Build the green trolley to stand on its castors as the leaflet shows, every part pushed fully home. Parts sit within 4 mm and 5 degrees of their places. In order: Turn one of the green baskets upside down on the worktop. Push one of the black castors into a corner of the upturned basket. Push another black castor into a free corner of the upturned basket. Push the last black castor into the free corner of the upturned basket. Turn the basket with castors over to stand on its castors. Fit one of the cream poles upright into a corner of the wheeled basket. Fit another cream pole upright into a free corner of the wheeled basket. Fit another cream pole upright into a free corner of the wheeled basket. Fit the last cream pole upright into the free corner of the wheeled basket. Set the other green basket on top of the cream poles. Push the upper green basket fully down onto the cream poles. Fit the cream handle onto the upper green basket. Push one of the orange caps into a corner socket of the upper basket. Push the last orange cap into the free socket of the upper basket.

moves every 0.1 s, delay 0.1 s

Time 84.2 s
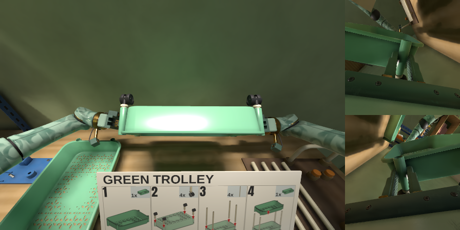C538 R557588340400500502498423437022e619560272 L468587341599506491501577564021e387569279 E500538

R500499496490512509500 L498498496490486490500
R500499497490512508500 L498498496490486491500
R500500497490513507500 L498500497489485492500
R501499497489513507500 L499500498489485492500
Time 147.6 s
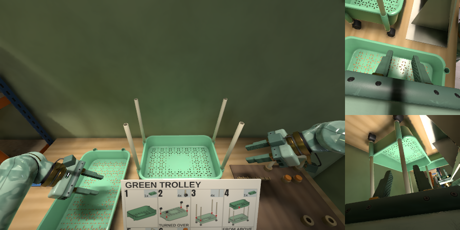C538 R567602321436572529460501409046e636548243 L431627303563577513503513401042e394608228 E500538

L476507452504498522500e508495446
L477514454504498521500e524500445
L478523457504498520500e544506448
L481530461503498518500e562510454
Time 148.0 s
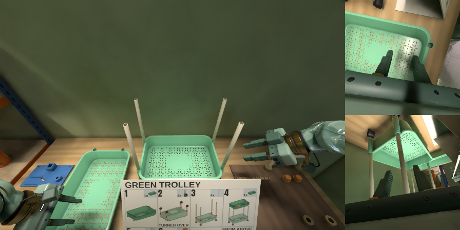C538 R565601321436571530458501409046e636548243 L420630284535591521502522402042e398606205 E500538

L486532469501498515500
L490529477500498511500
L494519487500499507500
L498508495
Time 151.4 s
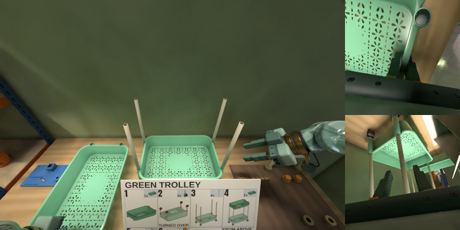C538 R565601321436571530458501409046e636548243 L415647273512596524499524403012e428612192 E500538

R500492499e500495499 L500491500e488488493
R500486500e499491499 L500486500502500500500e484481493
R500483499e499487499 L500481500e483477494
R500479499e499485499 L500478500e482475495
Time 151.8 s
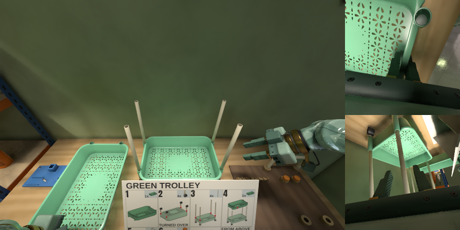C538 R565600322436571530458501409046e636550243 L415647274512596525499525403012e423612191 E500538

R500476500e499484499 L500475501e481474496
R500476500e499483499 L500476501e485475497
R500478500e499483499 L500478500e489476497
R500481500e499483499 L500480500e493478497
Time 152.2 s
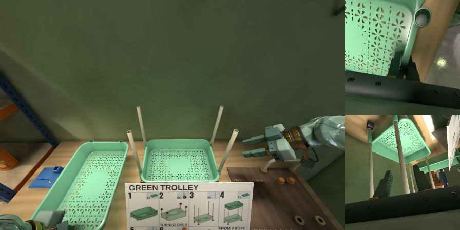C538 R565599323436571530458501409046e636551245 L415645276512596525499525403012e415609192 E500538

R500482500e499483500 L500480500502500500500e493478498
R500483500e499484500 L500482500e494479498
R500483499e499485499 L500482500e495480499
R500482499e499485499 L500481500e494479499
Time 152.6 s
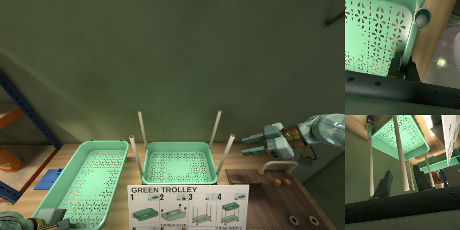C538 R565599325436571530458501409046e635552246 L415645277512596525499525403012e411608193 E500538

R500481500e499485499 L500480500e493478499
R500481500e499484500 L500480500e494478499
R500481500e499483500 L500480500e495479500
R500483500e499484500 L500482500e496480500
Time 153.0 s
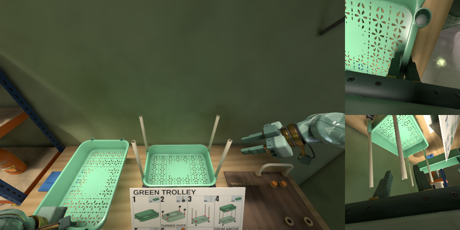C538 R565599326436571530458501409046e635553247 L415645279512596525499525403012e408607193 E500538

R500483500e499485499 L500482500e495480500
R500484499e499486499 L500483500e496480500
R500483499e499485499 L500482500e496479500
R500483500e499484500 L500482500e495479500
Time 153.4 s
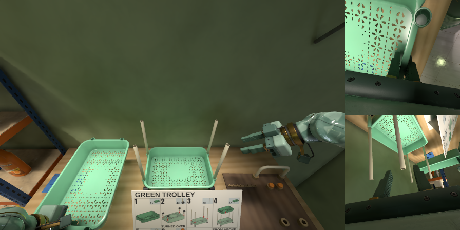C538 R565599327436571530458501409046e635553247 L415645280512596525499525403012e404604194 E500538

R500482500e499485500 L500482500e495479500
R500483500e499485500 L500482500e495479500
R500483500e499485500 L500481500e495478500
R500482500e499484500 L500481500e494478500
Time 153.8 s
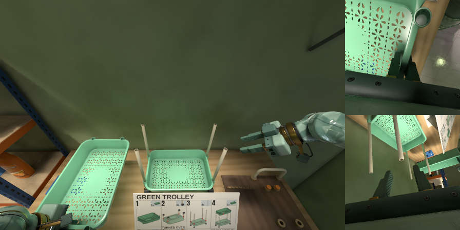C538 R565599328436571530458501409046e635554248 L415645280512596525499525403012e401603195 E500538

R500483499e499485499 L500482500e494478500
R500482500e499485499 L500482500e494478500
R500483500e499485500 L500482500e493478501
R501484500e499487500 L500483500e493478501
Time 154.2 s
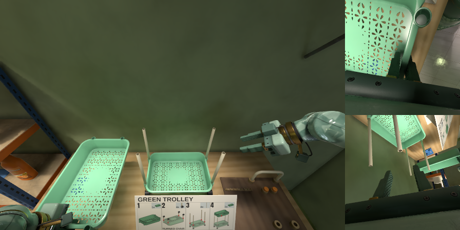C538 R565599328436571530458501409046e635556248 L415645281512596525499525403012e399602195 E500538

R501485500e499488499 L500484500e493478501
R500488499e499488500 L500487500e494478500
R499493499e499492500 L500492500e495482500
R500498500 Le496490501
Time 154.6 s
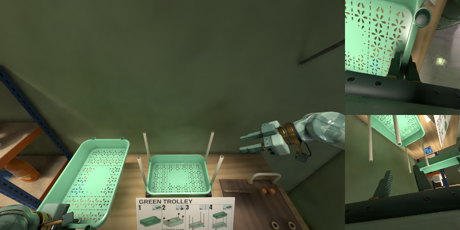C538 R565600328436571530458501409046e634557248 L415646281512596525499525403012e395600196 E500538

hold
hold
hold
hold
Le506502499
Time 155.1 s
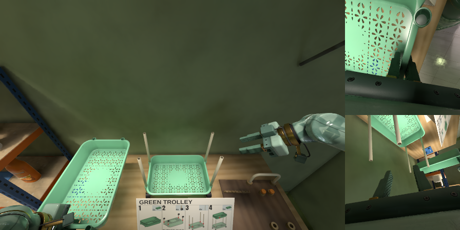C538 R565601329436571530458501409046e634557248 L415647281512596525499525403012e394598196 E500538

Le519512499
Le532520499
Le545528500
Le550531500
Le550531500
Le550531500
Le550531500
Le550531500
Le550531500
Le550531500
Le550531500
Le550531500
Le550531500
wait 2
Le504503500
Le517512499
Le533522499
Le549531500
Le550531500
Le550531500
L496494500501502500500e545528501
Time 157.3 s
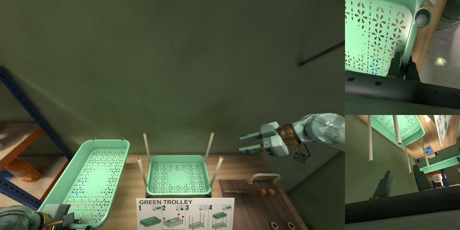C538 R565601329436571530458501409046e634557248 L415647281512596525499525403012e395599196 E500538

L487481500501507500500e562541510
L478468501501511500500e512514514
L468459503501515501500e457481513
L462454505501518501500e440466514
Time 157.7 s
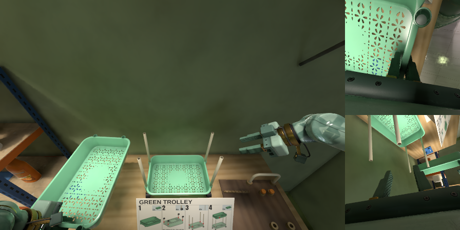C538 R565601329436571530458501409046e633557248 L407638281515596523487525404012e398604200 E500538

L461451506501519500500e445462516
L465451508501518500500e452460519
L473454512501518500500e459461522
L482461516501518501500e467466526
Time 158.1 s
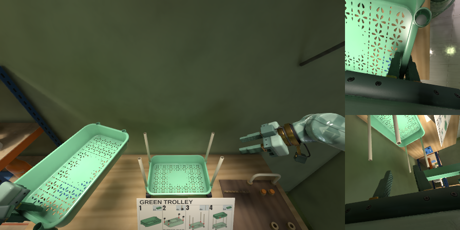C538 R565601329436571530458501409046e635557248 L393618284521596518461525411012e378587208 E500538

L492469520501518501500e474472528
L505478523501518500500e480477532
L519487527501518500500e484481536
L530494530502517500500e488483539
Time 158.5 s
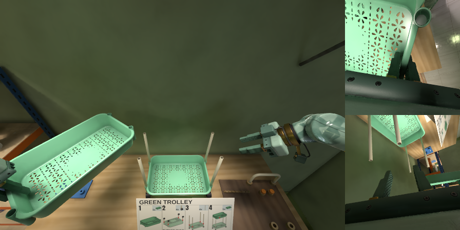C538 R565601329436571530458501409046e634557248 L390607291523597511440524424012e370578217 E500538

L535497531502516499500e493487543
L536498531502516498500e498491546
L535498530502515498500e504498547
L535499531502514498500e511509547
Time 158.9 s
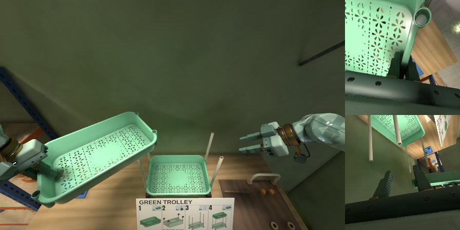C538 R565601329436571530458501409046e634557248 L404606304524597504422522441012e365570236 E500538

L538499534502515498500e520518552
L543499537502516498500e527521555
L546499539502516498500e534519557
L547500540501515498500e539515555
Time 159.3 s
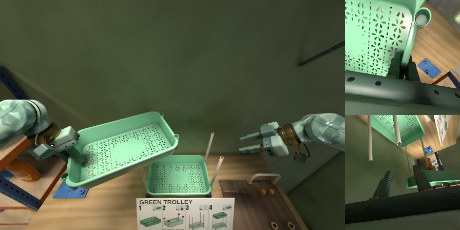C538 R565601329436571530458501409046e634557248 L421606320524597498409522463012e376577264 E500538

L547501541501515498500e543511552
L547502542502514499500e548508549
L548504542502514499500e551504545
L549504542502513498500e552497542
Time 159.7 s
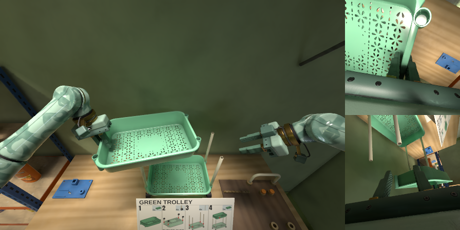C538 R565601329436571530458501409046e634557248 L438607335523597492404521481012e390579281 E500538

L551507537502512498500e554498535
L550510529502509498500e554503526
L544513516502505499500e545508515
L535513505
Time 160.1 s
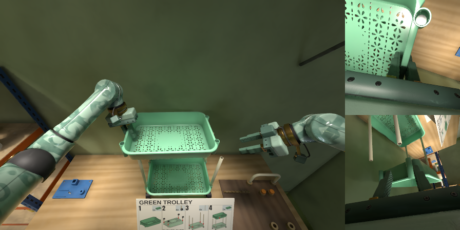C538 R565601328436571530458501409046e634557248 L458610351521597489402521498012e413578295 E500538

L521508500501501498500
L509502499
hold
hold
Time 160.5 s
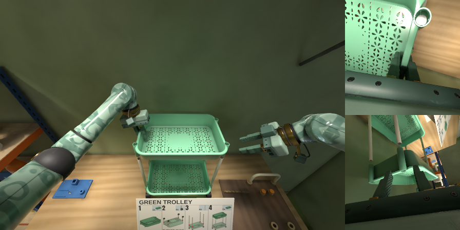C538 R565601329436571530458501409046e634557248 L467614352521597489402521500012e421581297 E500538

L501499499499500498500
hold
R496504501499500500492
R491512504
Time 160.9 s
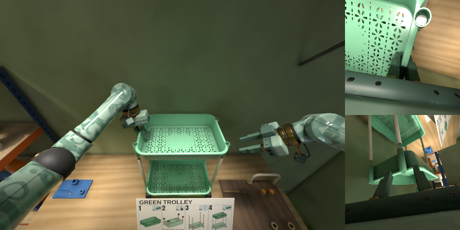C538 R565601329436571530458501409046e634557248 L467614352522597488403522500012e421581297 E500538

R487518507500499500500
R485520509500498501500
R486518508
R488515505
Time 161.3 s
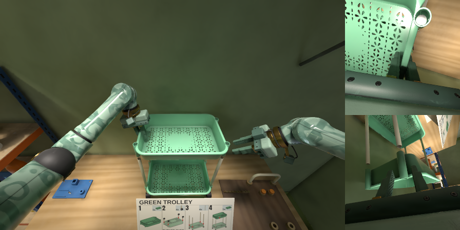C538 R560608331435571528460500408038e631562253 L467614352522597488402522500012e421580297 E500538

R489512504
R490510504
R492507503
R496504501
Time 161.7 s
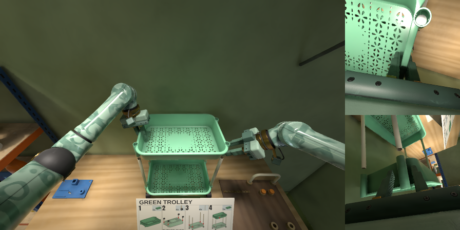C538 R555614334435571528460500408038e628568258 L467614352522597489402522500012e421580297 E500538

hold
hold
R499498499500500500462
hold
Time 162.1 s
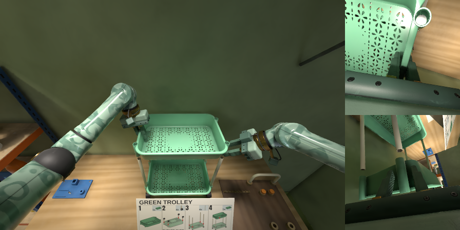C538 R555615334435571528460500408038e628568258 L467614352522597489402522499012e421580297 E500538

hold
hold
hold
hold
R499504498 L502505499500501498500
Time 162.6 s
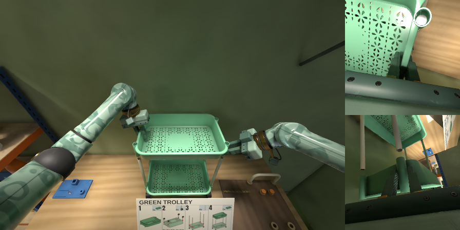C538 R555615334435571528460500408023e628568258 L467614352522597489402522500012e421580297 E500538

R499509498499501500500 L502511499499501497500
R499507498 L501509498
R499502499500500500500 L501502498500500498500
hold
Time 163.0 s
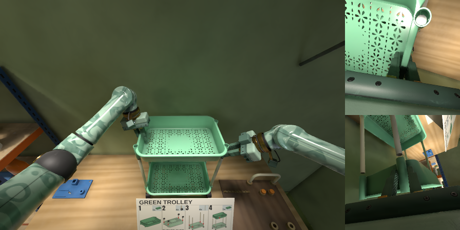C538 R555618334436572528460499408023e628569258 L467618352523597488403523500012e422582296 E500538

L502499499
hold
R500500500
R500503500 L502502499
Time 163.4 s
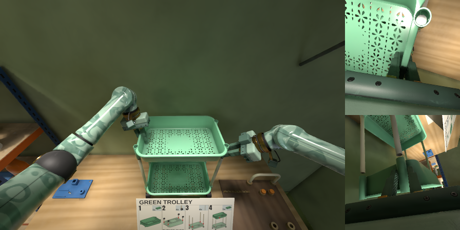C538 R555617334436572528460499408023e628569258 L467618352523597488403523500012e422582296 E500538

R499506500 L501506499
R499507499 L501507499
R499507499 L501505499
R499506499 L501505499
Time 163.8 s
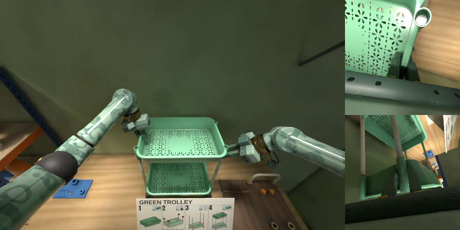C538 R555620334436571528460499408023e627570257 L467620352523597488403523500012e422584296 E500538

R499505500 L501505499
hold
hold
hold
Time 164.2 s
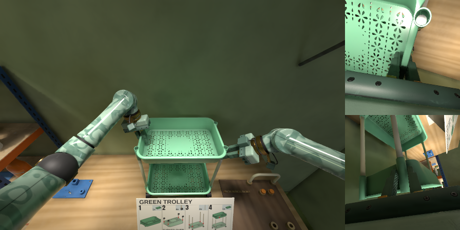C538 R555621334436571528460500408023e627571258 L467621353523597489403523500012e422584296 E500538

R500501500 L501502499
R500499500 L501500499
R499497500 L501498499
R499495499 L501496499
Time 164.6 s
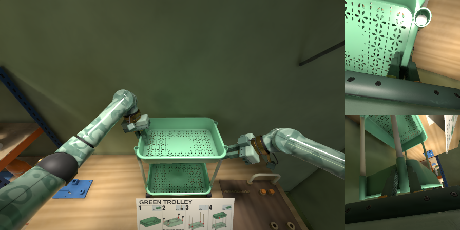C538 R555621334436571528460500408023e627570258 L467621352523597488403523500012e422584295 E500538

R499494499 L501494499
R499494499 L501494499499500499500
L501496499
R499498500500500500500
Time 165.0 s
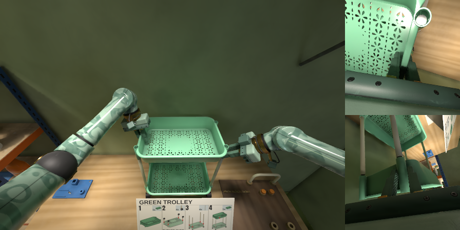C538 R555619334436572527460499409023e628569258 L467619352523597487403523500012e422583296 E500538

L501498499
hold
R499500500
R499501500 L501500499
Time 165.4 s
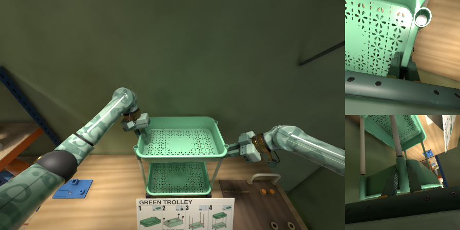C538 R555619334436572527460499408023e628569258 L467619352523597487403523500012e422582296 E500538

R499502500500500500500 L501501500
L501501500499500498500
hold
hold
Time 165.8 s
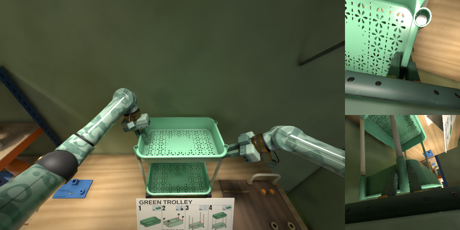C538 R555619334436572527460498408023e627570258 L467620352523596487403523500012e422583296 E500538

hold
R498500500 L500499499
hold
L500499499
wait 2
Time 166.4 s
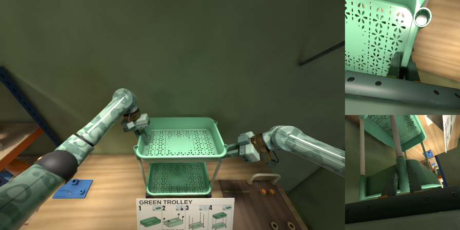C538 R555620334436572527460498408023e627570258 L467620352523596487403523499012e422583296 E500538

R499500500 L501499498
R500501500 L501500498
R500502500 L502501499
R500502500 L502501499
R499503499 L501502499
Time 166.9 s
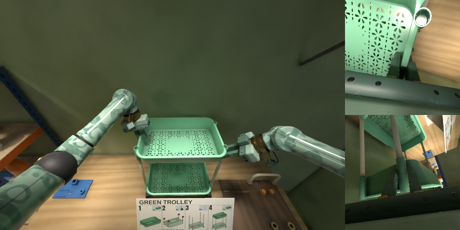C538 R555620334436572527460499408023e627570258 L467620352523597487403523499012e422583296 E500538

R499503500 L501503499
R499503500499500500500 L501504499
R499504500 L501505498
hold
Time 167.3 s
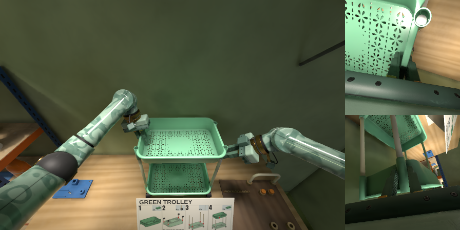C538 R555621334436571527460499408023e627571258 L467621352523597488403523500012e422583296 E500538

hold
L501504499
hold
hold
R499500500499500500500 L501501498499500499500
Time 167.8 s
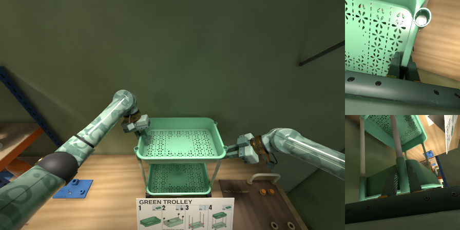C538 R555622334436572528460499408023e627571258 L467621353523597488403523500012e422584296 E500538

R499500500500500501500 L501498498500500499500
hold
L501497499
hold
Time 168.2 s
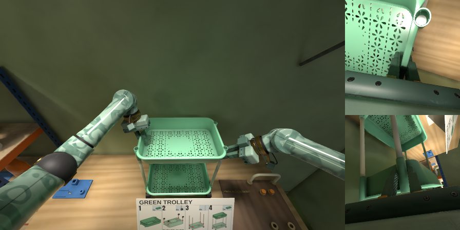C538 R555622334435571528460499408023e627571258 L467621352522597488403522500012e422584295 E500538

hold
R500499499500500500500
L502499498
hold
hold
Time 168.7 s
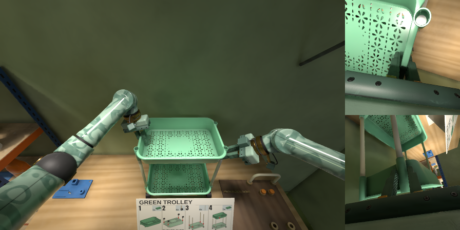C538 R555622334435571528460500408023e627571257 L467621352522597488403522500012e422584295 E500538

L501498499
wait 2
L501499499
L501500499
L501500499500500498500
R499500500499500500500 L501500499
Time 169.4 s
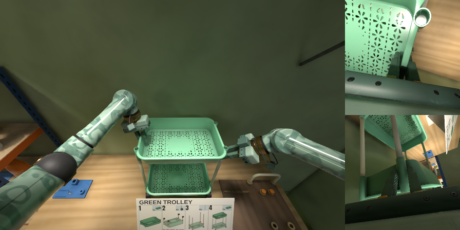C538 R555622334435571528460500408023e627571258 L467621352522597488403522500012e422584295 E500538

L501500499499500498500
L501501499
R499500499499500499500 L501502499
L501502499499500497500
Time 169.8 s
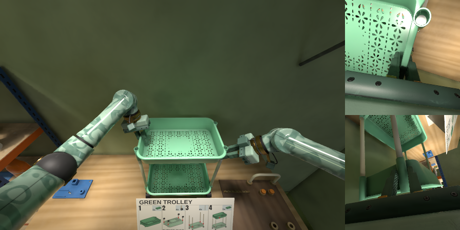C538 R555622334436571527460499408023e627571258 L467621352522597488403523499012e422584296 E500538

hold
R499500500 L501502499
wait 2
R499500500499500501500 L501500499499500498500
R499500500500500501500 L501498498500500499500
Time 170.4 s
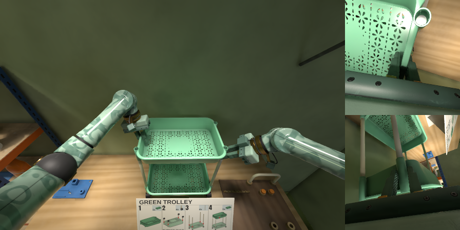C538 R555622334436572527460500408023e627571258 L467621352523597488403523500012e422584296 E500538

R499500499501500502500 L501497498501500499500
L501496499e502503499
L501497499501500499500e502503499
hold
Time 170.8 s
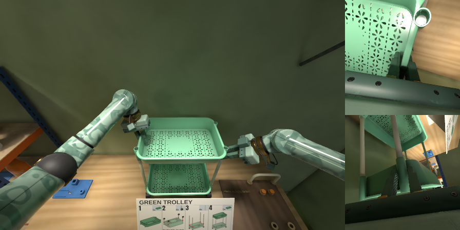C538 R555622334435571528460500408023e627571257 L467620352522597489402522500012e422584295 E500538

R499499500500500500500
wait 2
L501499499
L501500499
L501500499500500498500
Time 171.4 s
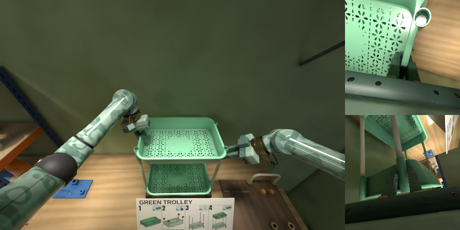C538 R555622334435571528460500408023e627571257 L467620351522597489402522500012e422584295 E500538

R499500499500500500500 L501500500
L501501500
R499500500500500499500 L501501499501500497500
hold
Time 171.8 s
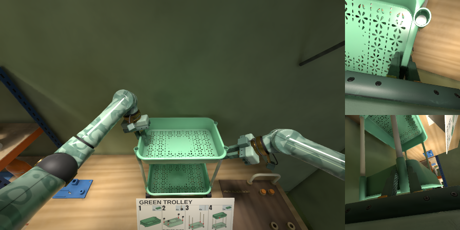C538 R555622334435571528460500408023e627571257 L467621352522597488403522500012e422584295 E500538

L501502500
L501502500
R499500500
hold
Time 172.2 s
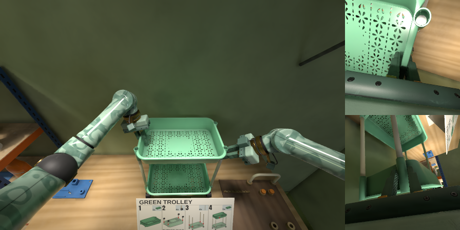C538 R555622334436571528460500408023e627571258 L467621352523597488403523499012e422584295 E500538

hold
R499500500500500500500 L501501500500500498500
R499500500499500500500 L501501500500500500518
hold
hold
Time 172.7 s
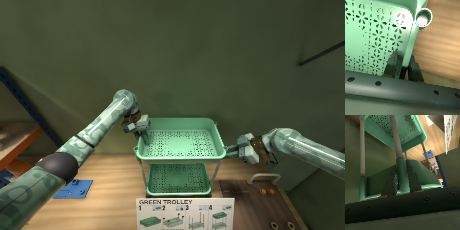C538 R555622334436572527460499408023e627571258 L468621352522597488402522500030e422584295 E500538

L499499499500500499500
L499497499
L496487501
L493475503
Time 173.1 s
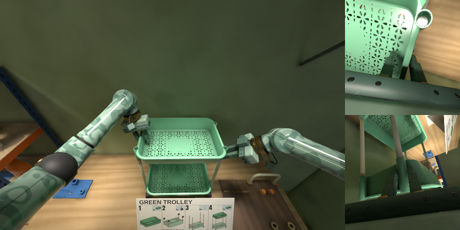C538 R555622334436571527460499408023e627571258 L467620351523597488403523500030e422584295 E500538

L491467504502502499500
L489467504505504497500
L489477503510507495500
L489488501514511492500e487517486
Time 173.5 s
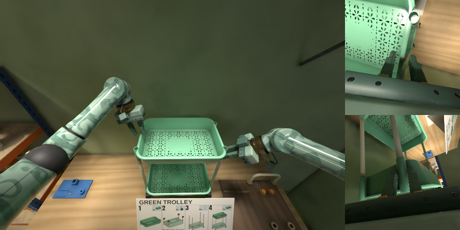C538 R555622334436571527460499408023e627571258 L463606353526596494404527507030e415578296 E500538

L490496499517513491500e490527480
L490498499518514490500e492528478
L490497499518514490500
L489497499518514491500
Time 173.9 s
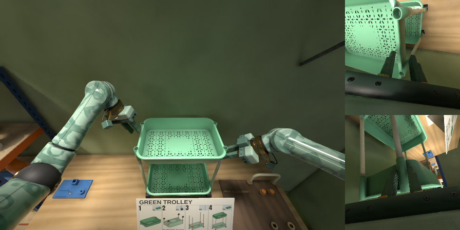C538 R555622334436571527460499408023e627571258 L459605353539592510411534531030e412587290 E500538

L489497499519513491500
L490497499519513491500
L491497498518514491500e504521480
L491498497518514490530e507520482
